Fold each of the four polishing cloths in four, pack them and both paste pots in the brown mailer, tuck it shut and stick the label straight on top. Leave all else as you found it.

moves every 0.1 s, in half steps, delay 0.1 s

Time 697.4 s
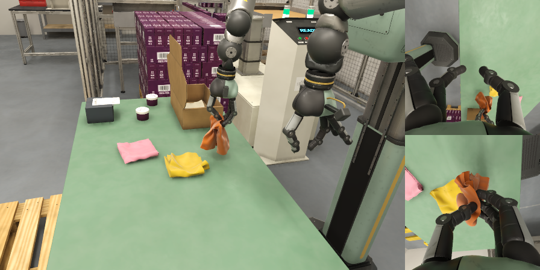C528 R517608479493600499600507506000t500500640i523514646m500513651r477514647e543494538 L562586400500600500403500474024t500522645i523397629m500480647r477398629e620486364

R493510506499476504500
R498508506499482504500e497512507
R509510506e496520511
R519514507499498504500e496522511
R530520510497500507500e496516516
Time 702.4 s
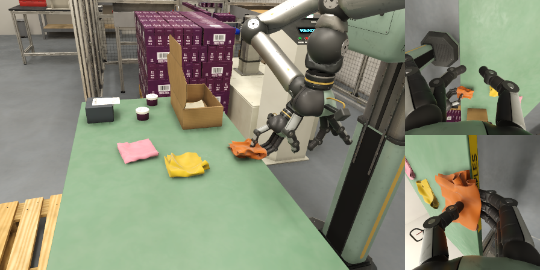C528 R557643491438577483574564520023t500474645i523514646m500515647r477514647e550545542 L562586401500600500403500474024t500522645i523397629m500480647r477398629e620486364

hold
Rt500509500i500497500m500495500r500497500
Rt500519497
Rt500519497
Rt500519495
Rt500514496
Rt500509497
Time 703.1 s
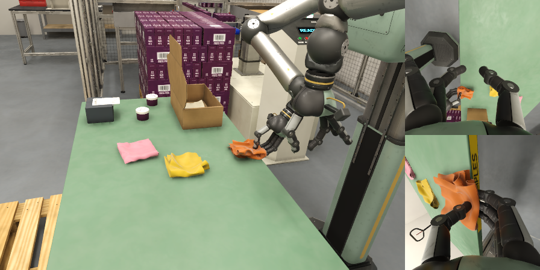C528 R557643491438577483574564520002t500491642i523512646m500511647r477512647e550545542 L562586401500600500403500474024t500522645i523397629m500480647r477398629e620486364

hold
hold
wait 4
R499488502502500494500
R496474500505500487500
R486458499507500477500
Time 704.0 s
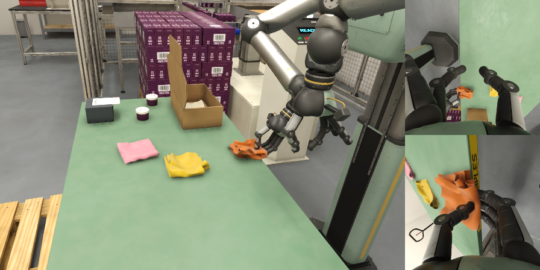C528 R557641491441579484576562520000t500497641i523512647m500514648r477512647e549543543 L562586401500600500403500474024t500522645i523397629m500480647r477398629e620486364

R477448497508500469500e464412526
R473444493509498467500e470414533
R467440491509498467500e475422540
R462436491509500467500e481426537
R458432492509500467500
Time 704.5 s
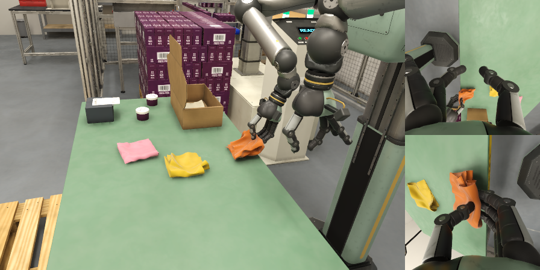C528 R550627489465593491590536525000t500497641i523512647m500515648r477512647e542521551 L562586401500600500403500474024t500522645i523397629m500480647r477398629e620486364

R455432493508500469500
R455432493507502471500
R465442497504510478500
R470452499501522486500
R477466504501530492500
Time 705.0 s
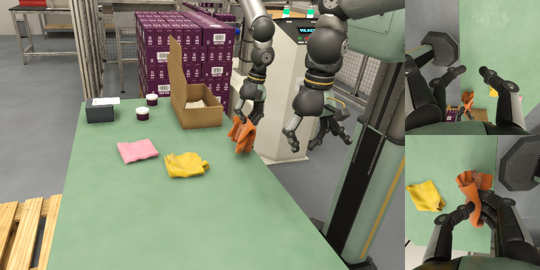C528 R540611487489599497597511521000t500497641i523512647m500515648r477512647e540510555 L562586401500600500403500474024t500522645i523397629m500480647r477398629e620486364

R478470506500532494500e497474497
R478472506500534496500e500466496
R480474507500534496500e501472498
R483478510500534496500e501474498 Le495500502
R485480511501532496500e500472500
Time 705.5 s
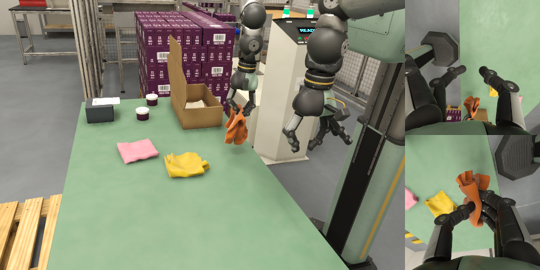C528 R534604488494600500600506492000t500497641i523512647m500515648r477512647e540504555 L562586401500600500403500474024t500522645i523397629m500480647r477398629e620487364

R482480512501532498500e501478498
R484486513500534496500e501486503
R482484512499534497500e503476499
R482484512500534500500
R484486513500532500500
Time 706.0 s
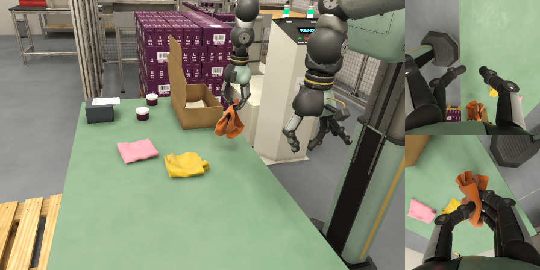C528 R529599491497600501592503461000t500497641i523512647m500515648r477512647e541497556 L562586401500600500403500474024t500522645i523397629m500480647r477398629e620486364

R485486516500534500500
R484488517500534500500e501488507
R484490517500534500500e503480499
R484490517500534500500e502486501
R486488520500534500500
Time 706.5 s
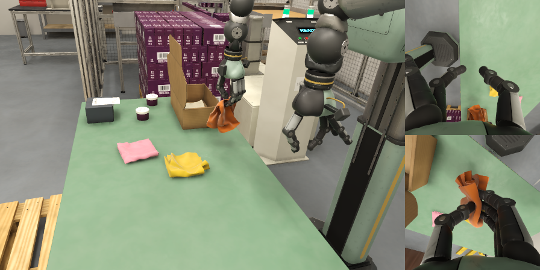C528 R524596494497600502575503434000t500497641i523512647m500515648r477512647e541494558 L562586401500600500403500474024t500522645i523397629m500480647r477398629e620486364

R484490524500532500500
R483490527500532500500
R481492531500534500500
R480492533500534500500e503490514
R472490547500528500500e506478517
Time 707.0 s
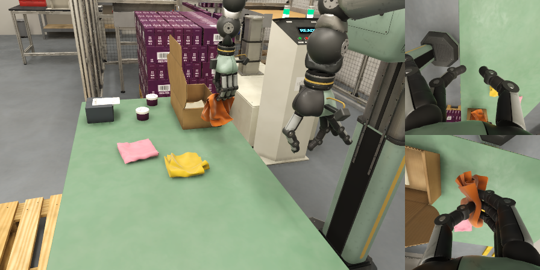C528 R519593501498600503548503412000t500497641i523512647m500515648r477512647e542493563 L562586401500600500403500474024t500522645i523397629m500480647r477398629e620486364

R466488564502524501500e507482531
R466492575502522501500e507496542
R466494579502518501500e508500544
R471496579502512501500e510498540
R472498579504508501500
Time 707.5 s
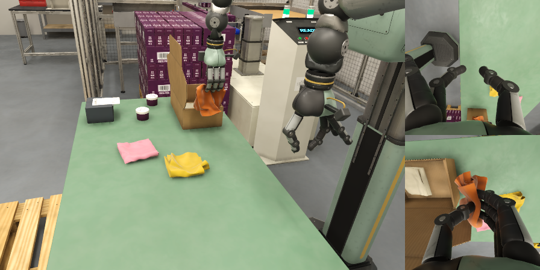C528 R509591519499600505529505404000t500497641i523512647m500515648r477512647e544490575 L562586401500600500403500474024t500522645i523397629m500480647r477398629e620486364

R474498580
R477498579
R479500580504500501500
R479500580
R479500580504500501500
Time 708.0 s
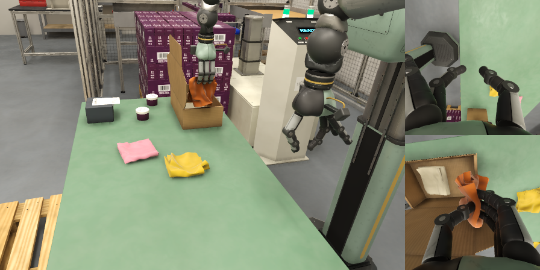C528 R502592540498600507526507404000t500497641i523512647m500515648r477512647e548490587 L562586401500600500403500474024t500522645i523397629m500480647r477398629e620486364

R480502576
R484502561502500501500
R490500546
R497500525502500501500
hold
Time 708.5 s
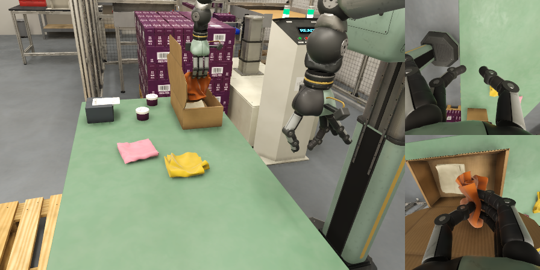C528 R498592557498600508526508404000t500497641i523512647m500515648r477512647e551491594 L562586401500600500403500474024t500522645i523397629m500480647r477398629e620486364

hold
hold
hold
hold
hold
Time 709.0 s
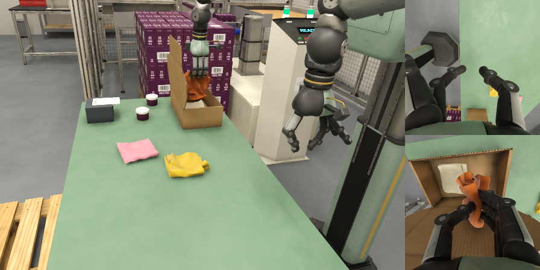C528 R498592557498600509526509404000t500497641i523512647m500515648r477512647e551491594 L562586401500600500403500474024t500522645i523397629m500480647r477398629e620486364

hold
hold
hold
hold
hold
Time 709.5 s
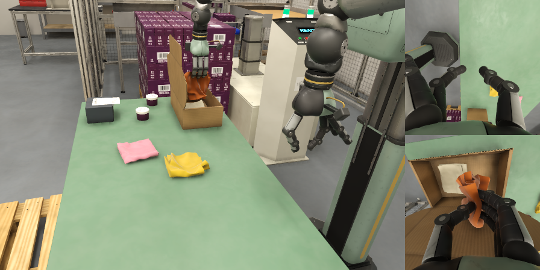C528 R498592557498600509526509404000t500497641i523512647m500515648r477512647e551491594 L562586401500600500403500474024t500522645i523397629m500480647r477398629e620486364

hold
hold
R500508511
R497518525
R493530538502500501500
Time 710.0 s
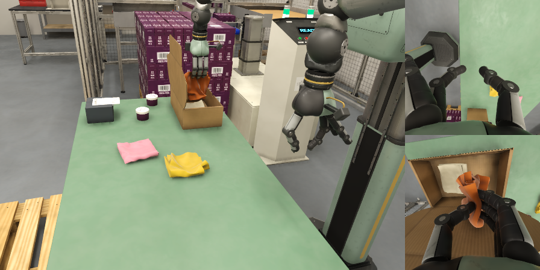C528 R497594558498600509526509404000t500497641i523512647m500515648r477512647e551493594 L562586401500600500403500474024t500522645i523397629m500480647r477398629e620486364

R490536546
R488538551502500501500
R489538554504500501500
R489534554
R490532556504500501500e504532512
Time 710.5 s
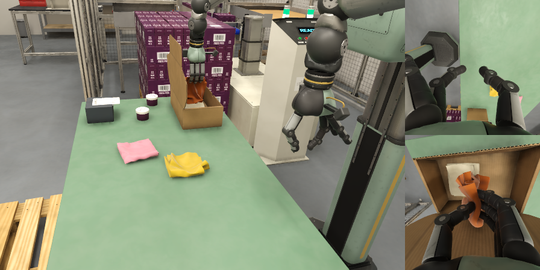C528 R494604571498599511526511404000t500497641i523512647m500515648r477512647e552498597 L562586401500600500403500474024t500522645i523397629m500480647r477398629e620486364

R490530558e503534510
R490530558504500501500e499522502
R487526559e500526504
R488524558504500501500e499530502
R491518548504500501500
